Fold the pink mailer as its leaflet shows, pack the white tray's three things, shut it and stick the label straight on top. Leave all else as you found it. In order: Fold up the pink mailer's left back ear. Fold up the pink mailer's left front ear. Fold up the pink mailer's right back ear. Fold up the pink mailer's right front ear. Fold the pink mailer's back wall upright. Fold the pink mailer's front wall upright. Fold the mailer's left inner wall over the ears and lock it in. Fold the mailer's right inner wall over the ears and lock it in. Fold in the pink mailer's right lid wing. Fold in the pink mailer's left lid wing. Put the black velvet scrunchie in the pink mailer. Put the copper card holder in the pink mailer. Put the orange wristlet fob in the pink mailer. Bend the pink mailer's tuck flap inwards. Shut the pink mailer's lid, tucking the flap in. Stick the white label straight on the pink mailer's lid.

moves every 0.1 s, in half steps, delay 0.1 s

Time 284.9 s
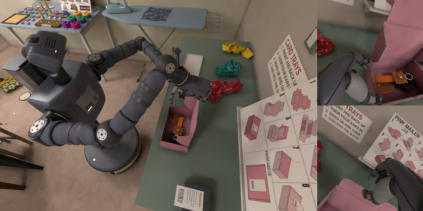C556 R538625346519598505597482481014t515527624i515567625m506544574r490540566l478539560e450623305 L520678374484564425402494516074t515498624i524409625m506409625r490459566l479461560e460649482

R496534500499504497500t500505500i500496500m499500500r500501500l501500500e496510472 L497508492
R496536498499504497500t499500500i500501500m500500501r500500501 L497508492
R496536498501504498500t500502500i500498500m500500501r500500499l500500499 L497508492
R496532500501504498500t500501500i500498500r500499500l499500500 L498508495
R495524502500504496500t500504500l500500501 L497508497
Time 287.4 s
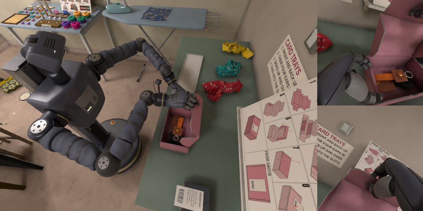C556 R536642346580559490557419485000t515545622i516557626m506544566r490540558l479540553e446646283 L519681372484563424401494516074t518497624i523408625m506409625r490459566l479461560e461651481

R539552490497502486500 Lt484499498
R525538493498500495500t501505498i502490497m500500499 Lt483498498
R501506498503500514500t500501499i500501500m500500501r500500501 Li500501500
R484480502506502528500t500501499i499503500 Lt482497499i500501501
R477472504506502533500t500500499i499504500e504456502
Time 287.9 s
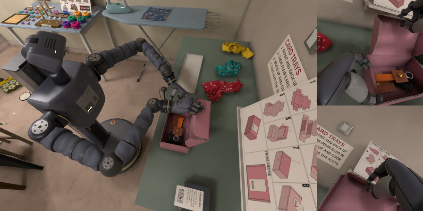C556 R541648345583554489553416487000t515541624i516556626m506544564r491541557l479540552e446651284 L520681372484563424401494516075t517499624i523409624m506409625r490459566l479461560e461651481

R476470505509500532500t500501500i499500500e503454499
R474466506509500530500t500498500i500501500 Lt481497498
R467462508506500528500t500490501i499506500m500500502r500500502l500500502
R459456511505500526500t500487501m500500505r500500504l501498503 Lt481496497
R463454511505500524500l500499505
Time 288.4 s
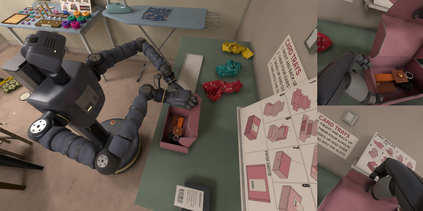C556 R532640347565576493574435481000t515539623i515561626m506544565r491541558l478540552e447640284 L520681372484563424401493516074t517498625i523409625m506409625r490459566l479461560e461651480

R475456507505500524500t500493501i500503500m500501504 Lt480496497i501500500
R502462501504500521500t500494500i500505499m500500502r499500502l500500503
R533470494504500521500m500500502
R552478489502502520500t500495500i500505500m500500502r500500502l500500502 L502524501503500497500t480496498
R559480488503502519500t500496500m500500502r500500502
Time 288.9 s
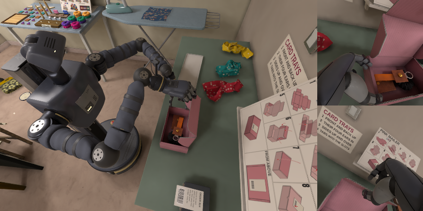C556 R528629348547588497586453479017t515525624i515569625m507544571r490540563l479539558e448631289 L519681372483563424402493516074t516498624i524409625m506409625r490459566l479461560e461651480

R555490488503500519500t500495500i500505500r500500502 L499524502t479495498
R546506489504500521500t500496500m500500501r500500502
R539518490504502521500t500495500i500505500m500499501e502478538
R536526491502502520500m500499501l501500500e501472539 Lt480496497
R528520494502500516500e501478535
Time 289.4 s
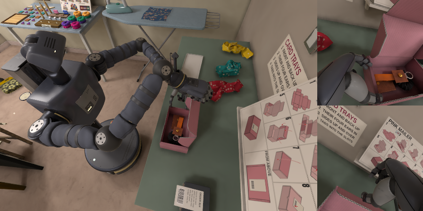C556 R540628345528596499593472477026t515519624i515575625m507544573r490540566l478539559e450624301 L519681372483563424402493516074t516498625i524409625m506409625r490459566l479461560e461651480

R514510497
Lt480495498
Li499499500
hold
hold
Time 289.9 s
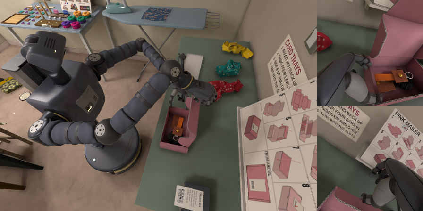C556 R543630344522598500595479476029t515517624i515577626m507543574r490540566l479539559e450621306 L519681371483563424402493516074t516498624i524409625m506409625r490459566l479461560e461651480

R504504500
R507506499
R509506499
hold
hold
Lt481496497
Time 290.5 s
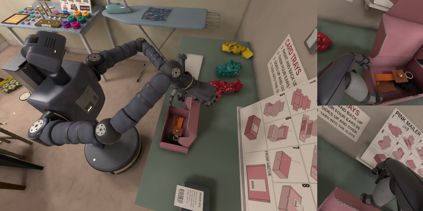C556 R544631344522598500595479476029t515517624i515577626m507543574r490540566l479539559e450621306 L519681372483563424402493516074t516498625i524409625m506409625r490459566l479461560e461651480

hold
R497506501501500503500t500498500i500502500 Lt481496498
R480514502500500504500e496496477
R462524504500500506500t500497500i500502500e491498458
R448532507e490508446
R441542512t500497500i500502500 Li501500500
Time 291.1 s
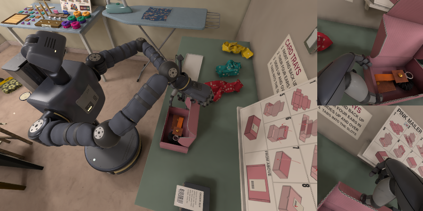C556 R539633345520598500595481476031t515515624i515579626m507543574r490540566l479539559e449621301 L519681372483563424401493516074t516498625i524409625m506409625r490459566l479461560e461651480

R437548515500500500500
R441556517501500498500t500497501 Li500501500
R451566514500500496500t500497501
R461572510498500495500 Lt481496497
R468574509497498492500
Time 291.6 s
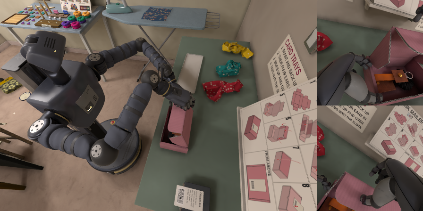C556 R522646348522598500595479476034t514513625i515581626m507543574r490540566l479539559e447629288 L519681372483563424402493516073t516497625i524409625m506409625r490459566l479461560e461651480

R473574508497500490500t501502500i500497500e495536476 Li500499500
R475570507496500488500t501508499i501493499m500500499r500500498l500500499e495534481 Lt482497498
R478568506495500485500t501513498i501485498m500500497r500500497l500500497e495532485
R484570507494500482500t501509499i501489499m500500497
R490566504493500480500t500505499i500496500r500500497l500500498
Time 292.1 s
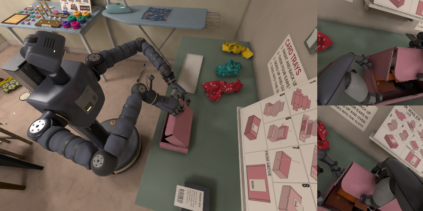C556 R513662351535594497591466477030t515515624i515578625m507543571r490540564l479539558e445638282 L519681372484563424401493516072t516496624i524408625m506409625r490459566l479461560e461651480

R488554504493500475500i500501501m500501498l500501498
R488542504494500478500m500501498r500500497 Lt481499498i500501500
R497524501t501504500i500501501m500501498r500501498l500501498 Lt481500498
Rt501503500 Lm501500501
Rt501501500i500501500
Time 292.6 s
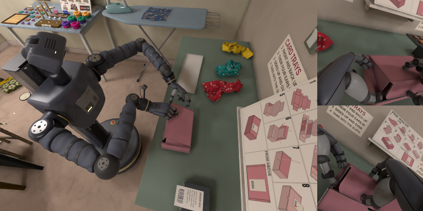C556 R508673352552585493583448480031t515515624i515577625m507544568r490541560l478540555e445645281 L519681372484563424401493515072t517496625i524409625m506409625r490459566l479461560e461652480

Rm500500501r500500501l501500501 Lt481501498
R505506498500500506500t500501500l500500501 L500520500t492499499i500501500m500501500
R495510496504498517500t500501500i500499500m499500500r500500499l499500500 L500514500t497492500i499505500m500504500r500500498l500500498
R489512495506498528500t500498500i500501500m500500499r500500499l500500499 L500506500t498485499i499508500m500508499r500500497l500500497
R484512496506498533500t500496500i500501500 L500498500t498481499i499511500m500509499
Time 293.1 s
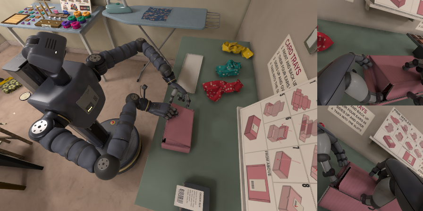C556 R507674352547588494586453480032t515515624i515580625m506544568r490541560l478541555e445645280 L520681372484563424401493515071t518496625i524409625m506411625r490459566l479461560e461652481

R486510498509498532500t500498500 L504494506t498482499i499510500m500508499r500500497l501500497
R489510500509498532500t500498500i500499500 L505492515t497505500i500499500m500499501r500500502l500500502
R494508500506498533500t500498500i500500501e502492501 L506490522t498509500i500499500m500499501r500500502l500500502
R493510501506500533500 L505490524
R495512502507500531500i500499500 L503494519t499500500i500503500m500503500r500500502l500500501
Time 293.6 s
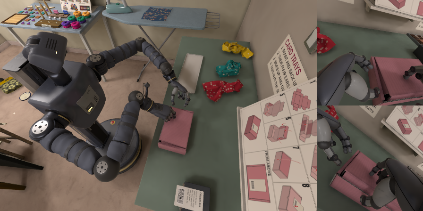C556 R503677351518598501596482479037t515512624i515583625m507544567r490541560l478541554e444645279 L520679375484564425401494516053t515486624i523418625m506418625r490460564l479461558e460651482

R500516500507500531500 Lt500498500
R501504492507500525500i500498500 L503494503503502499500t500499500i501500500m500501500
R499470476503500510500 L507474503506506496500t501494500i500502500m500502500r500500499
R497448460497500497500m500500502r500500501l500500501 L509462499512512492500t500499500r499500500
R496462451496500490500i500501500m500500504r500499503l500499503 L510472491518520488500t500497500i500502500
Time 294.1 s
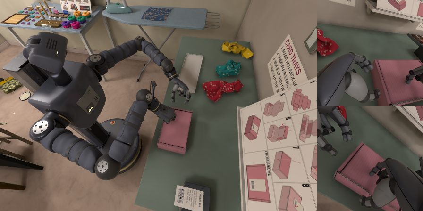C556 R502677350496600506598506479038t515511624i515582626m507544567r490541560l478541554e445644280 L522676378484566427402495518051t515486624i524420625m506420625r490460566l479461559e459650483

R498486447495500485500t500501500m500500505r500498503l500499504e473492454 L512484486519524484500t500493499i500504500m500505499r500500498l500500499
R500498448495500485500m500500505r500499503l501499504 L516490483522526483500t500499500i500501500m500501500r501500500l501500500
R498498447495500485500 L516490483522524483500t500495500i500503500m500503500r500500499l501500499
R497498449495500487500r500500502 L513490484522524483500t500502500i500501500m500501500r500500501l500500501
R497496449495502487500l500500501 L511490483522524483500t500499500m500501500
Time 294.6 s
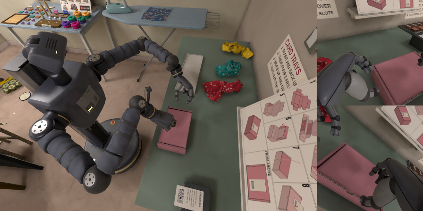C556 R501671335508600502597492479037t515511624i515582626m507544573r490540564l479539559e438643268 L525672375480581445408503538042t515481624i523424625m506424625r490460565l479461559e466646476

R498496447495502485500r500500502 L513492484522524483500t500502500i500501500l500500501
R498496447497500486500 L513492484522524483500t500499500m500501500
R497498449495500485500 L513490484522524483500t500494500i500503500m500503500r500500499l501500499e522478462
R499496450495500485500 L513490484522524483500t500499500i500501500m500501500r499500500l501500500e520476463
R499496450495500487500e462498465 L511492483522524483500r500500501
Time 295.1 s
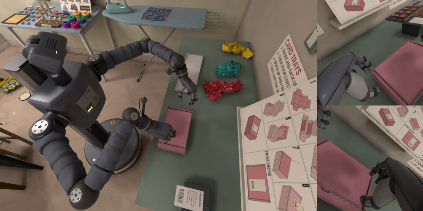C556 R501670321522598498595478479037t515511624i515582626m507544574r491540566l479539560e428645257 L529670371483593468420506560038t515479624i523426625m506426625r490460566l479461559e472642466

R497498449495500487500 L511492483522526483500i500501500m500500501r500500501
R497498449495500485500 L513492484522526483500i500501500m500501500
R498498447495500485500 L511492483522524483500t500499500
R500496448495500485500 L511492483522524483500t500499500
R499496456496500488500 L510494487517520485500
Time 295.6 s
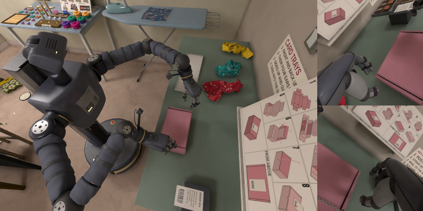C556 R501669307535594493591465480037t515511624i515582626m507544574r491540566l479539560e417646248 L533668368494599492438503578037t515479624i523427625m506427625r490460566l479461560e477637455

R498500478 L505498493510510491500
hold
hold
hold
hold
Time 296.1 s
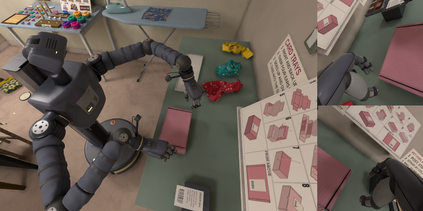C556 R502669301540591492589459481037t515511624i515582626m507544574r491540566l479539560e412648245 L534667367500600501445499584036t515479624i523428625m506427625r490460566l479461560e478635450

hold
R498498499
R496496498
hold
hold
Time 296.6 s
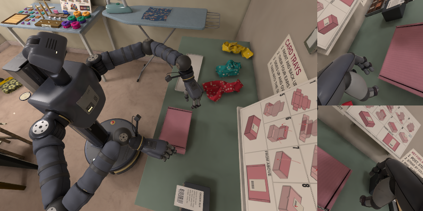C556 R501668301540591492589459481037t515511624i515582626m507544574r491540566l479539560e411647245 L534667366500600501445500584036t515479624i523428625m506427625r490460566l479461560e478635451

hold
Rt500499501i500501500m499500502
Rt500494501i502508501m499501514
Rt500486501i505514501m498515536
Rt500481499i506516500m499546547
Rt500483498i507515498m501559534
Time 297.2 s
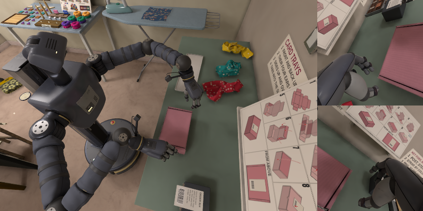C556 R501668300540591492589459481057t515501625i518594627m505550602r491540566l479539560e411647245 L534667366500600501445500584036t515479624i523428625m506427625r490460566l479461560e478635451

Rm502539514
Rm502522501
hold
Rm500506499
hold
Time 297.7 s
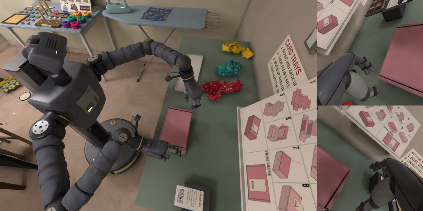C556 R501668300540591492589459481096t515488623i524604625m507605626r491540566l479539560e411647245 L534667366500600501445500584036t515479624i523428625m506427625r490460566l479461560e478635451

hold
R499502491499500497500t500502501i500499500m500498500
R498506480499500493500t500505501i500497500m500496500
R495508474499500493500t500508502i500499500m500498500r500501500
R495508474499500493500t500512503i500501500m500497501r500501498l500500498
R496506477499502493500t500503501i500501499m500495500r499500500l500499500
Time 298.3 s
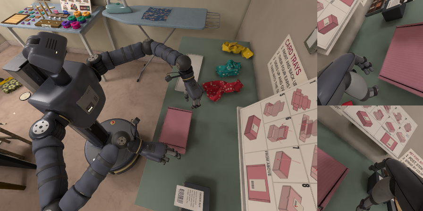C556 R501669297543590491588456481094t515492624i523598627m506603625r491540566l479539560e408649243 L534667366500600501445500584036t515479624i523428625m506427625r490460566l479461560e478635451

R496506477499502493500t500501499i500501499l500500501
R497508475499500493500i500499499m500496500r500500501l500500501
R495508474499500493500t500501499i500498499m500495500
R495506474497500492500t500503500i500497500m500495500e472498489
R496508477497500492500t500505500i500496500m500495500
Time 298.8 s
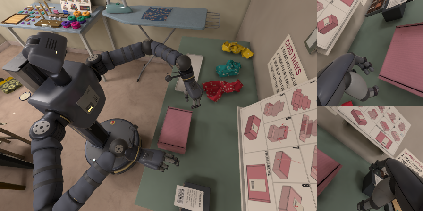C556 R500671290549587489584450481085t515497624i523597626m506597626r490540566l478539560e401651240 L534667366500600501445500584036t515479624i523428625m506427625r490460566l479461560e478635451

R496506477499500493500i500495500m500496500
R497508475499500493500t500504500m500495500
R497506475499500491500t500504500i500496500m500496500
R497508475499500493500t500504500i500495500m500495500
R497508475499500493500t500504500m500496500
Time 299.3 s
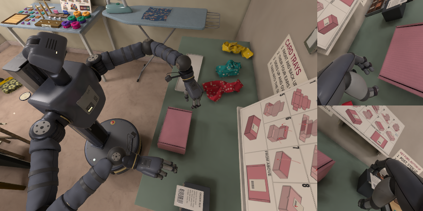C556 R500673283555582488580443482072t515504625i523591625m506589625r490540566l478539560e394652238 L534667366500600501445500584036t515479624i523428625m506427625r490460566l479461560e478635451

R497508475499502493500t500504500i500496500m500495500
R496508477499502493500t500504500i500495500m500496500
R496506477499500493500t500504500m500495500
R496506477499500493500t500504500i500495500m500496500
R497506475499500493500t500504500i500495500m500495500
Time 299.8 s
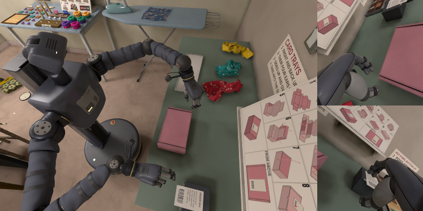C556 R499675277560578486577438483059t515510625i523583625m506582625r490540566l478539560e388654236 L534667366500600501445500584036t515479624i523428625m506427625r490460566l479461560e478635451

R497508475499500493500t500504500i500495500
R495508474499500493500t500504500i500495500m500495500
R496506477499500493500t500504500i500496500
R496506477499500491500t500504500i500495500m500495500
R497508475497500490500t500504500
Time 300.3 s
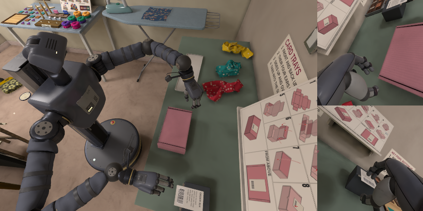C556 R498677270566574485572433484045t515516625i523576625m506575625r490540566l478539560e382655235 L534667366500600501445500584036t515479624i523428625m506427625r490460566l479461560e478635451

R497508475497500492500t500504500i500495500m500495500
R497508475499500493500t500505500
R496506477499502493500t500505500
R497504486t500502500i500499500m500498500
Rt500507499i500496499m500496499r500500499l501500499
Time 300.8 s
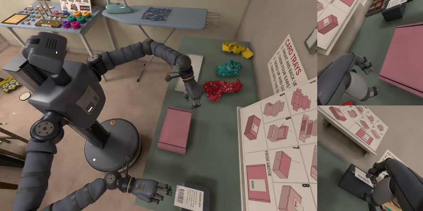C556 R498679263571569484567427484033t515522625i523570625m506570625r490540566l478539560e377656235 L534667366500600501445500584036t515479624i523428625m506427625r490460566l479461560e478635451

Rt500501500i501500500m501500500r499500500l501500500
Rm500501500
Rr500500501
hold
R499500502
hold
R499500502
hold
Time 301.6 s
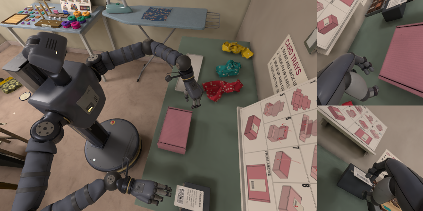C556 R498679263571568483566427484030t515524625i524570625m506569625r490540566l479539560e377656235 L534667366500600501445500584036t515479624i523428625m506427625r490460566l479461560e478635451

hold
R517506496t500501500i500499500
R533514492500498500500t500507499i499497499m500497499r500500499l500500499
R536514491t500504500i500496500m500497500l499500500e529502503
R532510491t500504499i500498500m500498500l500500499e526504504
R528504494t501510498i499495499m500496499r500500498l500500498e524508505
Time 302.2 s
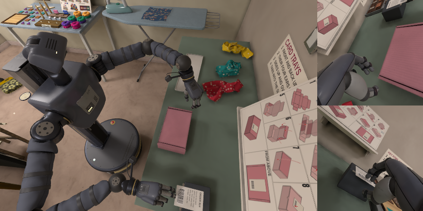C556 R503681261571568484567427485024t515528624i524567625m506567625r490540566l479539559e381657236 L534667366500600501445500584036t515479624i523428625m506427625r490460566l479461560e478635451

R524502495t500503500i500495500m500495500r500500501l501500500e522506505 L498498499
R524498495r500500501
R524500495t499500501i500497501m500497501
R514500497t500501500i500499500m500499500
Rt501510497i499496498m500496498r500501498l500500499
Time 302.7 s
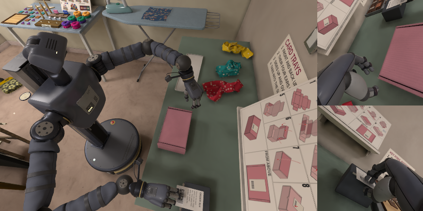C556 R510682260571568484567427485014t515533624i524561625m506561625r490540566l479539559e387659237 L534667366500600501445500584036t515479624i523428625m506427625r490460566l479461560e478635450

Rt500502499i500498499m500498499r499500500l500500501
Rt500506498i500496499m500496499r500500499l500500499
R500500500r500500498l500500498
Rt500505499r500500497
Rt501505499i499497500m500496499r500500497l501500497
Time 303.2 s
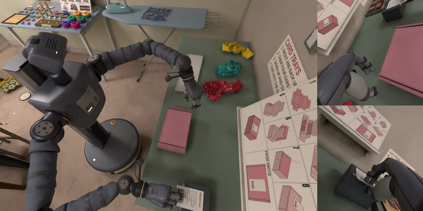C556 R511682259571568484566427485005t516538622i524558624m506559624r490540564l479539558e387659237 L534667366500600501445500584036t515479624i523428625m506427625r490460566l479461560e478635450

Rt501506498i499496499m500495498r500500497l501501498
Rt501507498i499494499m500494498l500501498
R500502500t501508498i499494498m499493497r500501498l500501498
Rt501509498i499493498m499492497r500501498
Rt501510496i499492497m499492496l500501498
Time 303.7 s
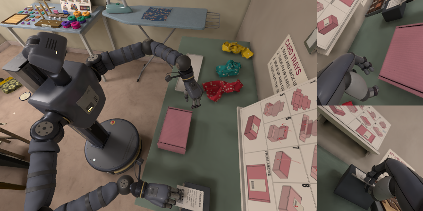C556 R511681259572568484566427485002t516541622i523557625m506558625r490540560l479540555e387659237 L534667366500600501445500584036t515479624i523428625m506427625r490460566l479461560e478635450

Rt501511496i498491497m500491496r500501498
Rt501511496i498490497m500490496
R490498503t501512495i498490496l500500499
R475486507t501513495i498490496m499489496r499501499
R456466512t501513494i498488495m499488494r499501498l500501499
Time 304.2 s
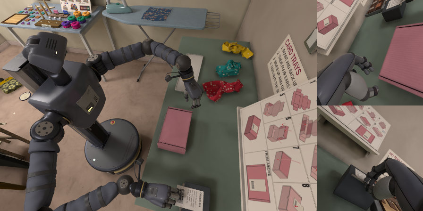C556 R511681260572568484566426485000t516543622i523557625m506558625r490542558l478541553e387658237 L534667366500600501445500584036t515479624i523428625m506427625r490460566l479461560e478635450

R440444514t501513494i498487495m499488494
R445430512m500491495
R455420510i498490496
R468420521t502513495l500500499
R479426546e509476499
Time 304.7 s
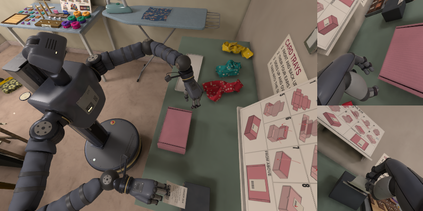C556 R498665262571568484566427485000t516544622i523554624m507554624r489543556l478542551e376651235 L534667366500600501445500584036t515479624i523428625m506427625r490460566l479461560e478635450

R496448568500502500500e544486503
R514476586e576498510
R528496596 L502502501
R529500598500502500500
R527500598
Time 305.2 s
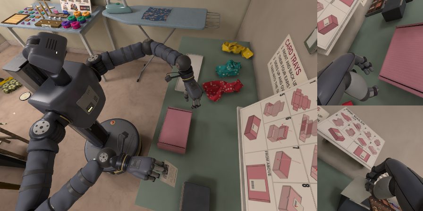C556 R498654282571568483566427484000t516544622i523554624m507554624r489543556l478542551e390649236 L534667366500600501445500584036t515479624i523428625m506427625r490460566l479461560e478635450

R527498598500502500500e607508546
R529500598e606502557
R529500598500502500500e600502561
R527500598500502500500e595504569
R527498598500502500500e587500572
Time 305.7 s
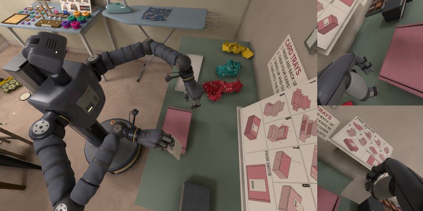C556 R505654309571568482566427483000t516544622i523554624m507554624r489543556l478542551e418651250 L534667366500600501445500584036t515479624i523428625m506427625r490460566l479461560e478635451

R527500598500502500500e581500581
R527500598500502500500e575502587
R521500576e551498564
R507498535
R500498504
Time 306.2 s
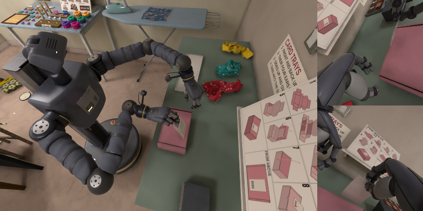C556 R513654334570569480566427482000t516544622i523554624m507554624r489543556l478542551e439651271 L534667367500600501445500584036t515479624i523428625m506427625r490460566l479461560e478635451

hold
hold
hold
R504516502
R504530500
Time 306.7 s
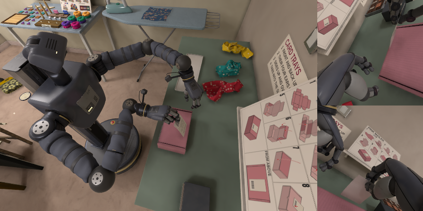C556 R513654335570568481566427482000t516544622i523554624m507554624r489543556l478542551e439651271 L534667366500600501445500584036t515479624i523428625m506427625r490460566l479461560e478635450

R504538500500498500500
R499536502
R485534505
R474532506t501514494i498490496e495514496
R469532507e495514496
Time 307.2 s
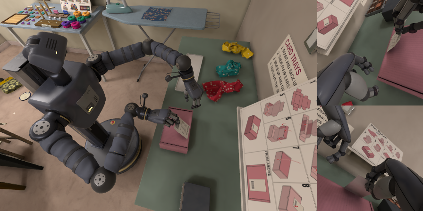C556 R512663335570568481566427482000t516543622i523554624m507554624r489543556l478542551e438657271 L534667366500600501445500584036t515479624i523428625m506427625r490460566l479461560e478635450

R469534507e496516498
R471536508500500500500 L497502492500504500500
R475534507 L493504484501508498500
R485524505 L487510469502514494500
R490516503 L481514457503520493500
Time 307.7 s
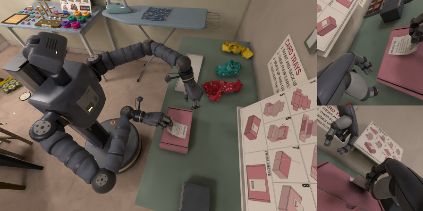C556 R504673337571568481566427482000t516543622i524553625m507554624r489543556l478542551e437662271 L534667365501600501448500585036t515479624i523428625m506427625r490460566l479461560e478636449

R493510501 L479514452503522493500
R496510500 L479514450503522493500e509502467
R495510502 L479516450502524494500e507498468
R496508500 L481514456502522494500e507502468
R497504501 L489508474502512496500
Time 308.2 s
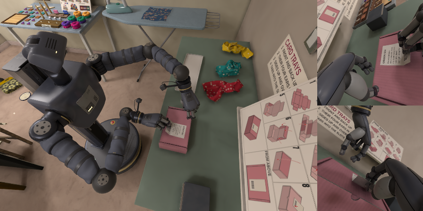C556 R502676338571568481566427482000t516543622i524553625m507554624r489543556l478542551e437664271 L529671352508600503467500594036t515479624i523428625m506427625r490460566l479461560e481637442

L495502491501504498500
hold
hold
hold
hold
